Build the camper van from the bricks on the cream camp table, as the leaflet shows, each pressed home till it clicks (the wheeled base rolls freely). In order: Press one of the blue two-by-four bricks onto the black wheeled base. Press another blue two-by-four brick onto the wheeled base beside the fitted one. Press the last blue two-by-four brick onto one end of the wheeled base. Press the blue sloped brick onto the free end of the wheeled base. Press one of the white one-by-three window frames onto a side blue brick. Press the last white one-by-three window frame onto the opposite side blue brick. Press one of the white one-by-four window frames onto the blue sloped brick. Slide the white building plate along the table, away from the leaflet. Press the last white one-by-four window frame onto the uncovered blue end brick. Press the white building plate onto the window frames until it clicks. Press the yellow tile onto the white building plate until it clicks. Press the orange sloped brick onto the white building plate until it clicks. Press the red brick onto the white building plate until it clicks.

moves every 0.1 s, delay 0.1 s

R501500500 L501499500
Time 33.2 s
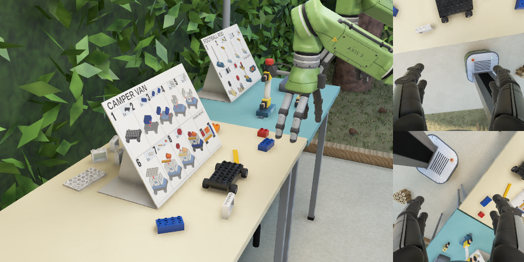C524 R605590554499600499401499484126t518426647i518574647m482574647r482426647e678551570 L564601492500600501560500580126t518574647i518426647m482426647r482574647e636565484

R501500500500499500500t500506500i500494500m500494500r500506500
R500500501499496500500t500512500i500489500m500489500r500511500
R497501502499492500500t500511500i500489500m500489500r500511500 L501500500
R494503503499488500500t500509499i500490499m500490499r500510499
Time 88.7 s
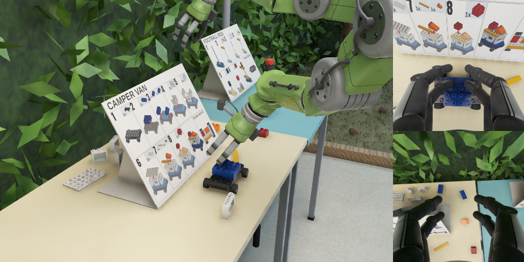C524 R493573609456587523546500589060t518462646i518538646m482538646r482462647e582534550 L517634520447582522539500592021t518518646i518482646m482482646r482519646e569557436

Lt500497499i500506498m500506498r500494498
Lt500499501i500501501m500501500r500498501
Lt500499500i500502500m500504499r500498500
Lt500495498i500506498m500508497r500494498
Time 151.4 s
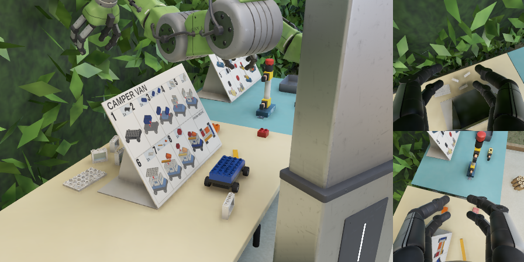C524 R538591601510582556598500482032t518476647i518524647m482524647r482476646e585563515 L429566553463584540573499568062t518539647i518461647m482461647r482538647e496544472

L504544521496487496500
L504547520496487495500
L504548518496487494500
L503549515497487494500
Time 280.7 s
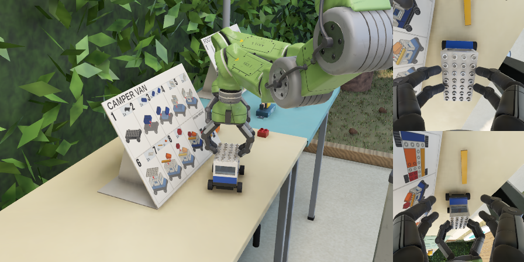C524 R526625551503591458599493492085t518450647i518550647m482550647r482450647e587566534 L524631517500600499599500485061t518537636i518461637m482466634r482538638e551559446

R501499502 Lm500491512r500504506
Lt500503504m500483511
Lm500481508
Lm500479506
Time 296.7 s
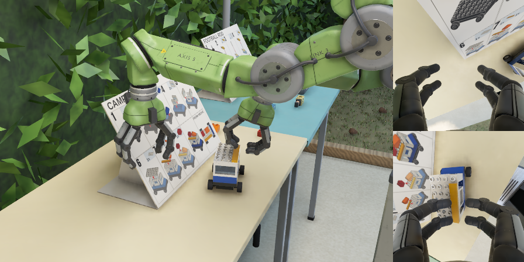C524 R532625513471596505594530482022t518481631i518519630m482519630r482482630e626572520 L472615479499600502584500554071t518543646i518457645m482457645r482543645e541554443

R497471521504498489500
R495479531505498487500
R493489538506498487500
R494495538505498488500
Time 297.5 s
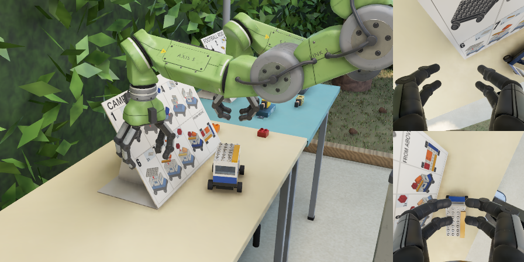C524 R529613536500599515599502489022t518481631i518519630m482519630r482481630e605566518 L472615479499600502584499554071t518543646i518457645m482457645r482543645e541554443

hold
hold
hold
Rt500498502i500502502m500502502r500497502
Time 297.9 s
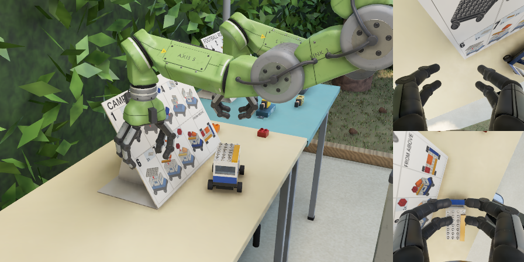C524 R529613537502599517599500489022t518481631i518519630m482519630r482481630e603565518 L472615479499600502584499554071t518543646i518457645m482457645r482543645e541554443

Rt500487510i500513511m500514511r500486511
Rt500469516i500533517m500534517r500466517
Rt500458514i500542514m500542514r500458514
Rt500464505i500536505m500536505r500464505
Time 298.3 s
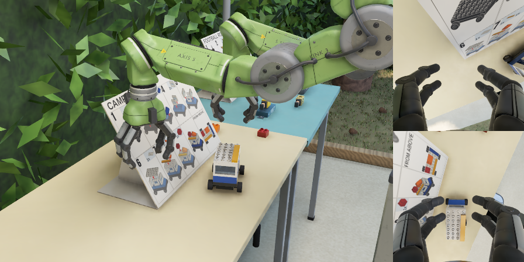C524 R529613537502598517599500489067t519459645i518542646m482542646r482458646e603565518 L472615479499600502584499554071t518543646i518457645m482457645r482543645e541554443

hold
Rt500489498i500511498m500510498r500490498
Rt500496500i500507499m500506499r500494499
Rt500498500
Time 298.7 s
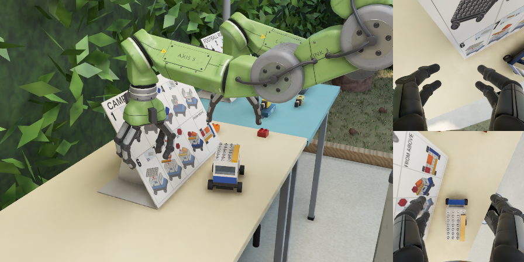C524 R529613537502598517599500489126t519429647i518571647m482570647r482429647e603565518 L472615479499600502584499554071t518543646i518457645m482457645r482543645e541554443

R503498502t500511500i500494500m500495500r500506500
R505497507500501500500t500513499i500488500m500488500r500512500
R508497518500502500500t500510499r500511499
R511497531500502500500t500506499i500490499m500490499r500510499
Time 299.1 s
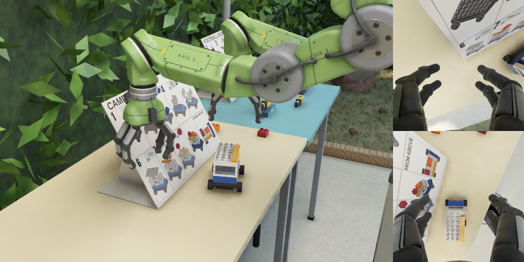C524 R530612540502599517599500488109t519439647i518564647m482564647r482437647e604565519 L472615479499600502584499554071t518543646i518457645m482457645r482543645e541554443

R513499541500503500500t500504500i500490500m500490500r500511500
R512501549500503500500t500504500i500489500m500489500r500512500
R509502553501503500500t500505500i500489500m500489500r500512500
R505502554501504500500t500507500i500489500m500489500r500512500
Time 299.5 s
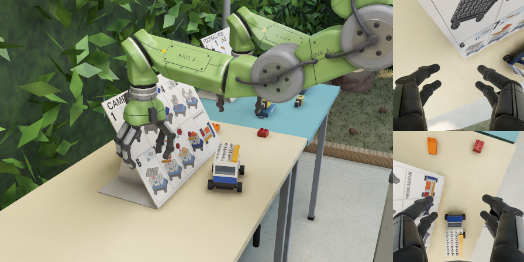C524 R535612558502599516599500484091t519445647i518552647m482552647r482450647e604565520 L472615479499600502584499554071t518543646i518457645m482457645r482543645e541554443

R500503554501504500500t500508500i500489500m500489500r500512500
R494504553501503500500t500508500i500489500m500488500r500512500
R490506552501503500500t500508500i500488500m500488500r500510500
R485509551501503500500t500508500i500495500m500495500r500505500
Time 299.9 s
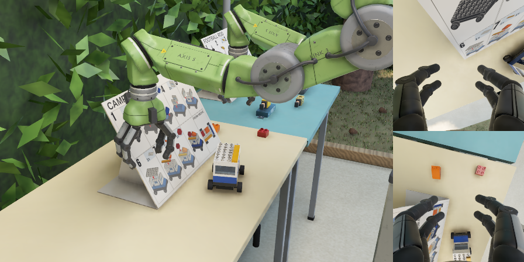C524 R534614582504599516598500479068t519455647i518538647m482538647r482464647e596564527 L472615479499600502584500554071t518543646i518457645m482457645r482543645e541554443

R481514548501504500500t500509500i500495500m500495500r500503500
R479519544502504501500t500503500i500498500m500498500
R478527538502503501500t500506499i500487497m500487497r500513498
R479534531501503501500t500502500i500498500m500499500r500501500
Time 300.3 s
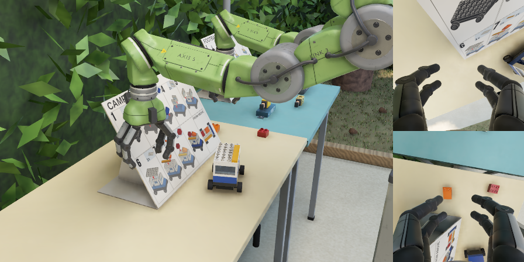C524 R526622603505599516596499473053t519463647i518532647m482532647r482469647e583562541 L472615479499600502584500554071t518543646i518457645m482457645r482543645e541554443

R484537522501503501500t500505500i500501500
R490535512502503502500
R495529504m500502500
R499520500
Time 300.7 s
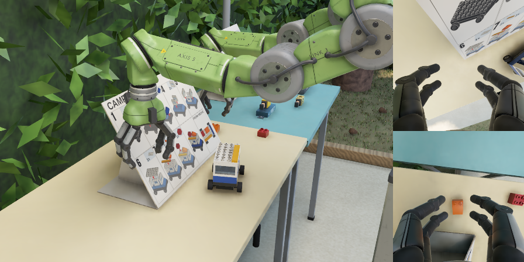C524 R520638611506599516595499469046t519468647i518530646m482531647r482470647e573560551 L472615479499600502584500554071t518543646i518457645m482457645r482543645e542554443

R500511498501500501500
hold
hold
hold
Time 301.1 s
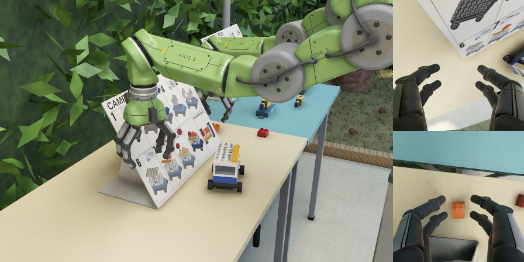C524 R520642611505598517595500469046t519469647i518531646m482531647r482469647e572560551 L472615479499600502584500554071t518543646i518457645m482457645r482543645e542554443

R501504499
R501510498
R500513499
R500512500
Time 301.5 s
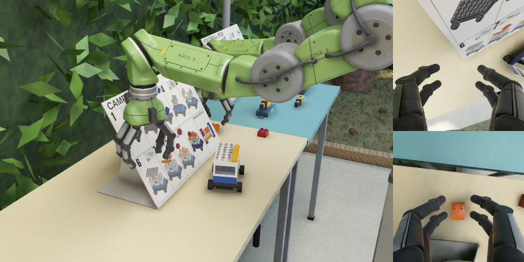C524 R520645611505598517595500469046t519469647i518531646m482531647r482469647e572561551 L472615479499600502584500554071t518543646i518457645m482457645r482543645e542554443

R501511499
R501508499
R501504499
hold
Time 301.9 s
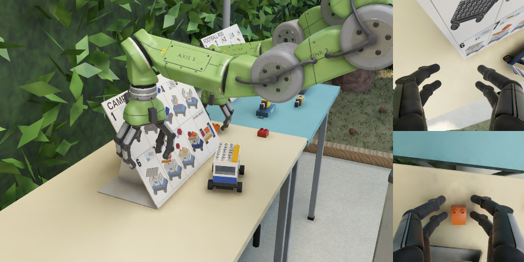C524 R519650611505598517595500469046t519469647i518531646m482531647r482469647e571560553 L472615479499600502584500554071t518543646i518457645m482457645r482543645e542554443

hold
Rt500503500i500498500m500497500r500503500
Rt500508500i500492500m500492500r500508500
Rt500502500i500497500m500497500r500503500
Rt500505499i500492498m500492498r500508498
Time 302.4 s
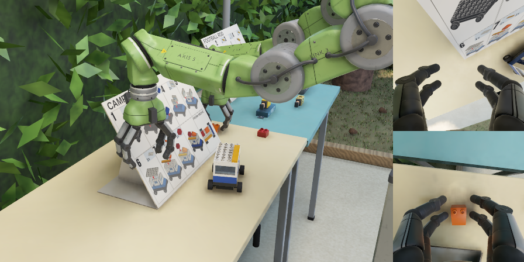C524 R519650611505598517595500469040t519472647i518529646m482528647r482472647e571560553 L472615479499600502584500554071t518543646i518457645m482457645r482543645e542554443

Rt500504500i500497500m500496500r500504500
Ri500496500m500496500r500504500
Rt500501501i500501501m500501501r500499501
Rt500501499i500497499m500496499r500504499
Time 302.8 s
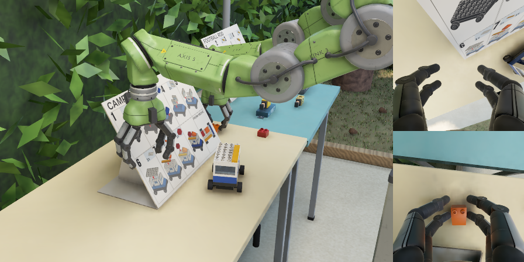C524 R519650611505598517595500469029t519478646i518523646m482523646r482477646e571560553 L472615479499600502584500554071t518543646i518457645m482457645r482543645e542554443

Rt500505498i500492498m500491497r500509497
Rt500507497i500489496m500487496r500513496
Ri500491497
hold
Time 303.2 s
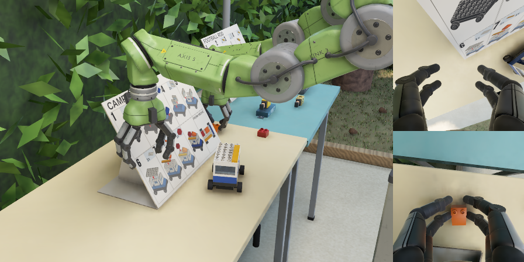C524 R519650611505598517595500469015t519483644i518514643m482522646r482479646e571560553 L472615479499600502584500554071t518543646i518457645m482457645r482543645e542554443

Ri500499500m500489497r500511497
Rt500500501i500501501m500490497r500510497
Rt500499501
Ri500502500m500491497r500509497
Rt500495502i500508503m500499501r500501501
R501498499
R501493499m500498501
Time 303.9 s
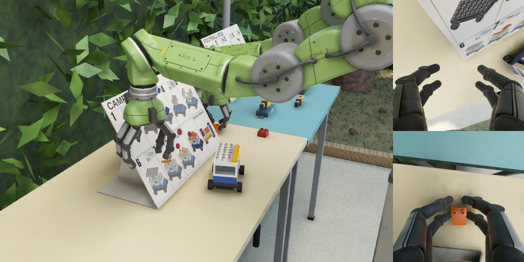C524 R519650611505598517595500469016t519482645i518515644m482522646r482478646e571560553 L472615479499600502584500554071t518543646i518457645m482457645r482543645e542554443

R501487499499501500500m500497500
R501480499499505500500r500503500
R501476499499510500500m500496499
R502474497498515501500r500504499
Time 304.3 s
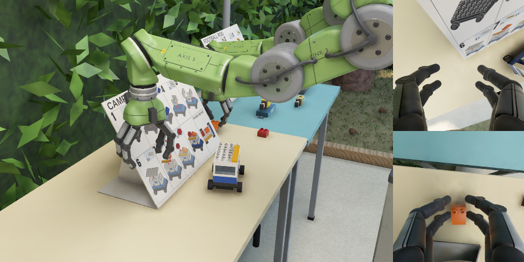C524 R520645611505599516594500466025t519479646i518520646m482522647r482477647e572560552 L472615479499600502584500554071t518543646i518457645m482457645r482543645e542554443

R503474494498519501500m500496499
R505476491497519501500
R505477489497519501500r500504498
R507479486497520501500m500495498r500505498
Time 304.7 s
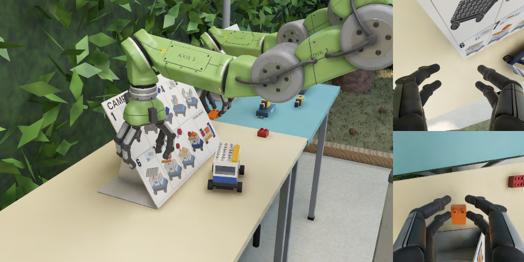C524 R520634609507599512582501443025t519479646i518520646m482522647r482478647e574560551 L472615479499600502584499554071t518543646i518457645m482457645r482543645e541554443

R507481484497520502500
R508482482497519502500
R509484480497519502500m500494498
R509487479498519502500
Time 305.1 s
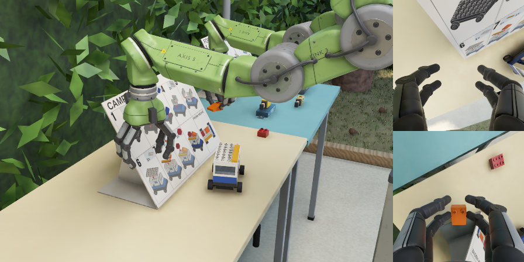C524 R523625602506600506563501422025t519479646i518520646m482522647r482478647e578561547 L472615479499600502584499554071t518543646i518457645m482457645r482543645e541554443

R508489478498519503500r500506498
R508490477498520503500
R508491476498519502500
R508492475498519502500
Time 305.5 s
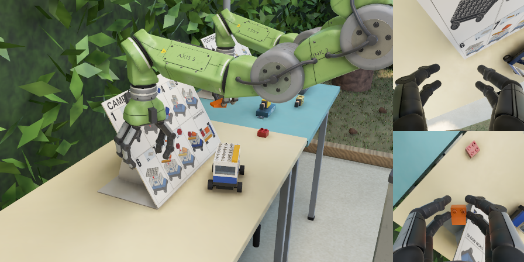C524 R526620593502600502537501407025t519479646i518520646m482522647r482478647e584564541 L472615479499600502584499554071t518543646i518457645m482457645r482543645e541554443

R507493475499519502500m500493498r500507498
R506494475499519502500
R505496475499519501500
R505496474499519501500
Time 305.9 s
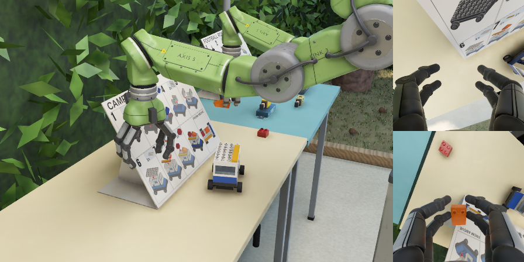C524 R529617582499600501509501400025t519479646i518520646m482522647r482478647e590567534 L472615479499600502584499554071t518543646i518457645m482457645r482543645e541554443

R504497474499519501500r500508498
R503497474500519500500
R503498474500519499500m500492498
R502498474499519499500
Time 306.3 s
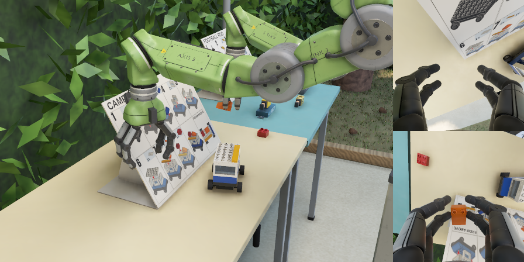C524 R530616571498600501480501402025t519479646i518520646m482522647r482478647e595569528 L472615479499600502584500554071t518543646i518457645m482457645r482543645e541554443

R501499474499519499500
R500499474499519499500r500508498
R500500474498519498500r500509498
R499500474498518498500m500491498
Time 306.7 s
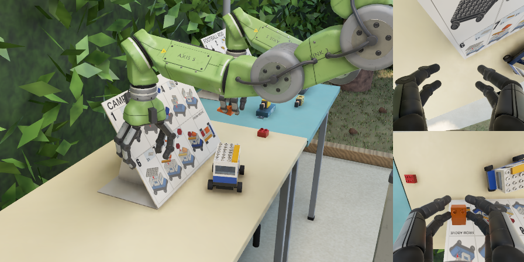C524 R530615559500600501452501412025t519479646i518520646m482522647r482478647e597571524 L472615479499600502584500554071t518543646i518457645m482457645r482543645e541554443

R498499474498519498500
R498499474497519498500r500509498
R497500474497519498500
R496500475497519498500
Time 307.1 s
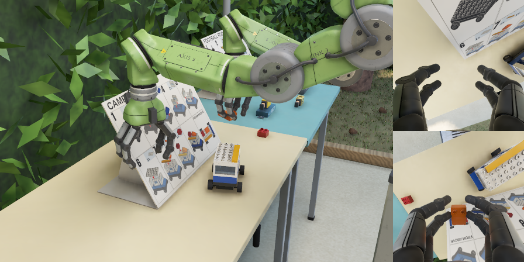C524 R529615548503600498429501429025t519479646i518520646m482522647r482478647e597571523 L472615479499600502584500554071t518543646i518457645m482457645r482543645e541554443

R495500475496519498500m500490498
R495500475496519498500
R495501475497519499500r500510497
R494501476497518499500m500490497
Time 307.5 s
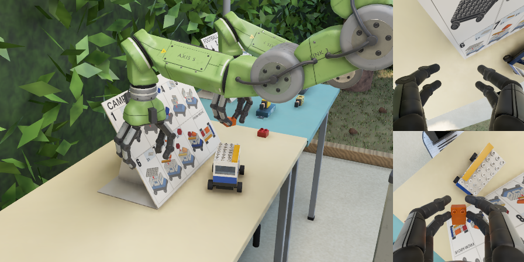C524 R527616537505600492412501453025t519479646i518520646m482522647r482478647e596572522 L472615479499600502584500554071t518543646i518457645m482457645r482543645e541554443

R493501476496518499500
R493502476496519500500
R493503476497519500500
R492504477498519500500m500490496
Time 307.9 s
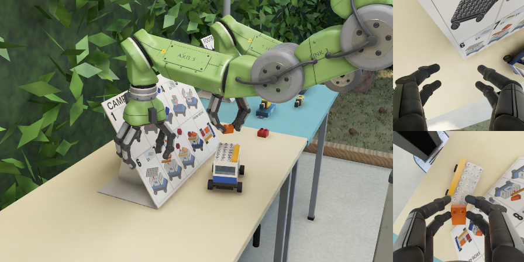C524 R524616526503599487402501479025t519479646i518520646m482521647r482478647e595575521 L472615479499600502584500554071t518543646i518457645m482457645r482543645e541554443

R492505479498519500500m500489496
R494507483498516501500r500511496
R496508487498513501500
R498509493499509501500
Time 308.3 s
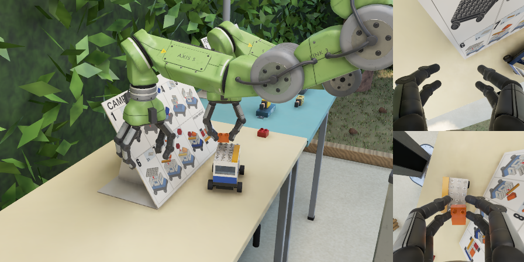C524 R520619517500599484400501506025t519479646i518520646m482521647r482478647e594577519 L472615479499600502584499554071t518543646i518457645m482457645r482543645e541554443

R500508498
R501504500500501500500r500512496
hold
Rm500489496
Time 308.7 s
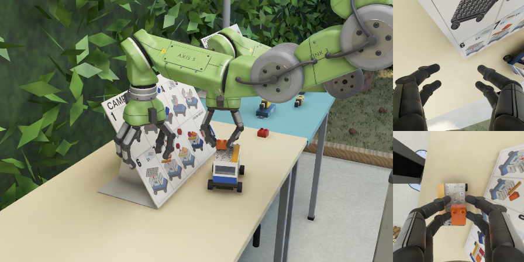C524 R519622515498599483401501514025t519479646i518520646m482521647r482478647e595578519 L472615479499600502584499554071t518543646i518457645m482457645r482543645e541554443

hold
R501500500
R501503500500501500500
R501505500
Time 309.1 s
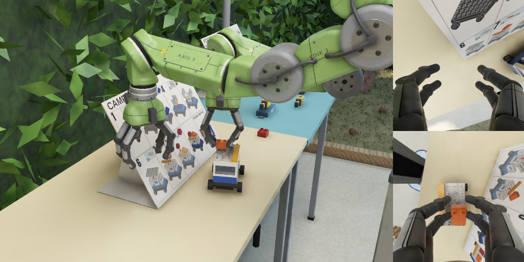C524 R519622515498599483401501514025t519479646i518520646m482521647r482479647e595578519 L472615479499600502584499554071t518543646i518457645m482457645r482543645e541554443

R501506500m500488496
R501505500r500512496
R501503500
Rr500513496
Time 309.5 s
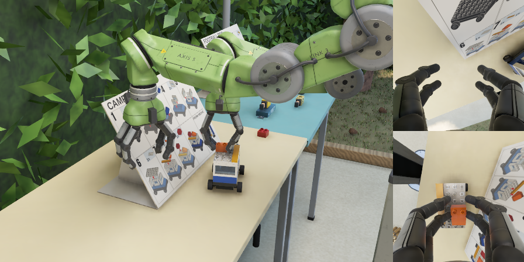C524 R519625515498599483401501515025t519479646i518520646m482521646r482478647e595578519 L472615479499600502584499554071t518543646i518457645m482457645r482543645e541554443

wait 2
R501501500
Rt500496500i500504500m500492497r500510497
Rt500493500i500508500m500497498r500505497
Rm500498498r500504497
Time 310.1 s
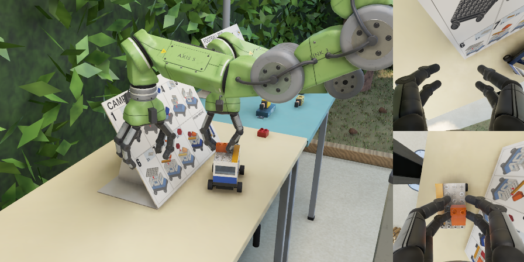C524 R519625515498599483401501515027t519478646i518521646m482521646r482478646e595578519 L472615479499600502584499554071t518543646i518457645m482457645r482543645e541554443

R501501500m500499498r500503498
Rm500500499r500502499
Rm500501500r500501500
Rm500502501r500501500
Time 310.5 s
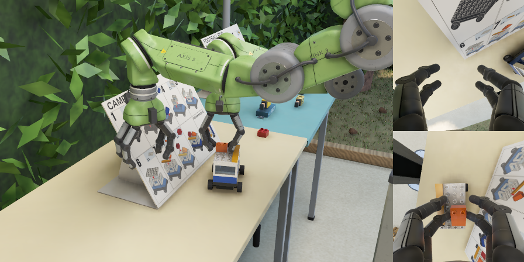C524 R519625515498599483401501515040t519472646i518528646m482522645r482477645e595578519 L472615479499600502584499554071t518543646i518457645m482457645r482543645e541554443

R501500500m500503501r500499500
Rm500503501r500499501
Rm500504501r500498501
Rr500497501
Rr500497501
R501499499502500499500
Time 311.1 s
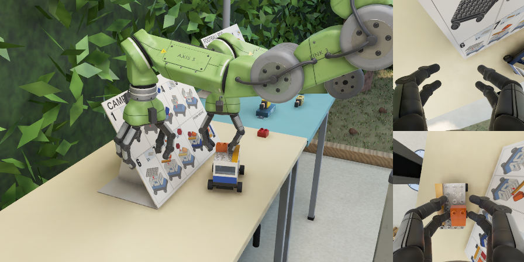C524 R519626515498599483401501515040t519472646i518528646m482527646r482475646e595578519 L472615479499600502584499554071t518543646i518457645m482457645r482543645e541554443

R501498499504500499500r500498500
R501496499507500499500
R501495499510500499500
R501494499513500498500
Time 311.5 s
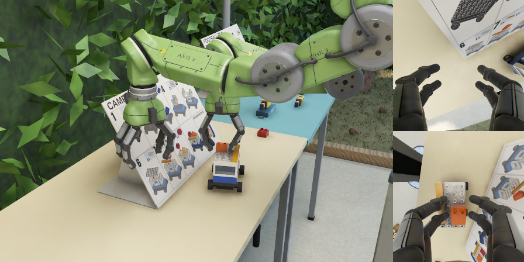C524 R519625515500599489401501515040t519472646i518528646m482528646r482472646e595578518 L472615479499600502584499554071t518543646i518457645m482457645r482543645e541554443

R501494499515500498500
R501494500516499498500
R501495500515499498500
R501497500513500499500
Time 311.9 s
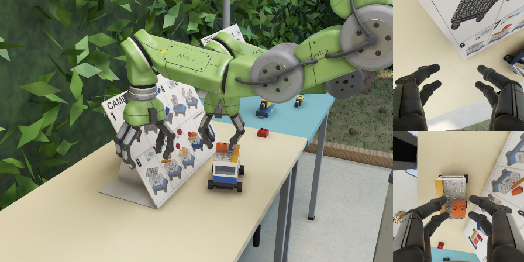C524 R519623515503599510401501515040t519472646i518528646m482528646r482472646e592577516 L472615479499600502584499554071t518543646i518457645m482457645r482543645e541554443

R501499501510500499500
R501500501507500499500
R501500500504500499500
R501499500502500500500
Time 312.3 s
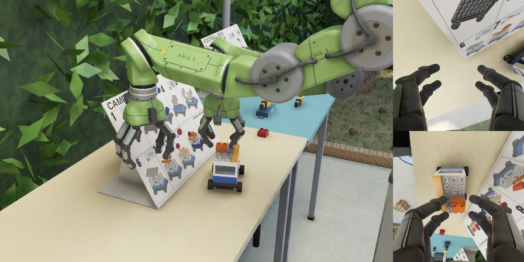C524 R519622516505597526401501515040t519472646i518528646m482528646r482472646e591576514 L472615479499600502584499554071t518543646i518457645m482457645r482543645e541554443

R501499500
hold
Rt500502500i500498500m500498500r500502500
Rt500504500i500496500m500496500r500505500
Rt500504500m500496500
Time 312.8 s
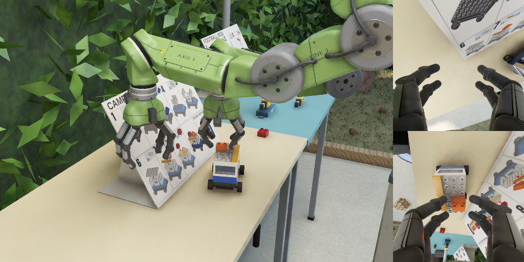C524 R519622516505596527401501515039t519473646i518528646m482527646r482472646e590576514 L472615479499600502584499554071t518543646i518457645m482457645r482543645e541554443

Rt500504500i500496500m500496500r500504500
Rt500504500i500496500m500496500r500504500
Rt500504500i500496500m500496500r500504500
Rt500504500i500496500m500496500r500504500
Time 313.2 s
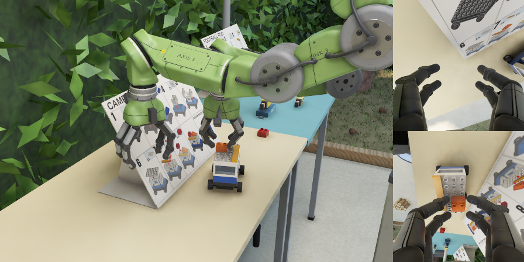C524 R519622516505596527401501515029t519478646i518523646m482523646r482478646e590576514 L472615479499600502584499554071t518543646i518457645m482457645r482543645e541554443

Rt500504500i500496500m500496500r500504500
Rt500504500i500496500m500496500r500504500
Rt500504500i500496500m500496500r500504500
Rt500504500i500496500m500496500r500504500
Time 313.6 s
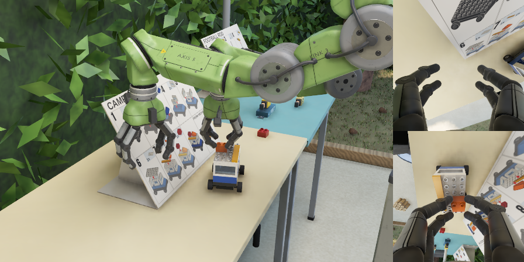C524 R519622516505596527401501515019t519483646i518518646m482518646r482483646e590576514 L472615479499600502584499554071t518543646i518457645m482457645r482543645e541554443

Rt500504500i500496500m500496500r500504500
Rt500504500i500496500m500496500r500504500
Rt500503500i500496500m500496500r500505500
Ri500496500m500496500
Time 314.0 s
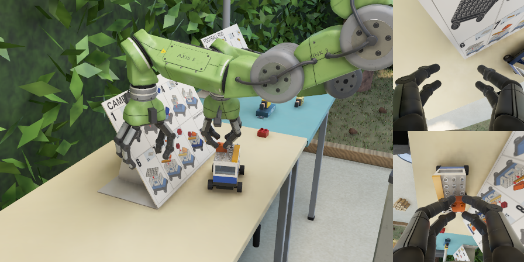C524 R519622516505596527401501515009t519488646i518514646m482513646r482487646e590576514 L472615479499600502584499554071t518543646i518457645m482457645r482543645e541554443

Rt500503499i500496498m500496498r500504498
R501500500t500501500i500499500m500499500r500501500
R501503500t500501499i500498499m500498499r500503499
R501506500t500504499i500494498m500494498r500507498
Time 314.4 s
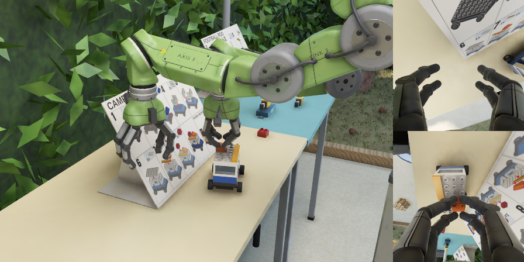C524 R519622516505596527401501515002t519491646i518509645m482509645r482492645e590576514 L472615479499600502584499554071t518543646i518457645m482457645r482543645e541554443

R502507500t500499501i500500501m500500501r500499501
R503508501t500500501i500500501m500499500r500501500
R503508501500500499500t500498501i500502502m500502501r500497501
R504509501m500502501r500497501
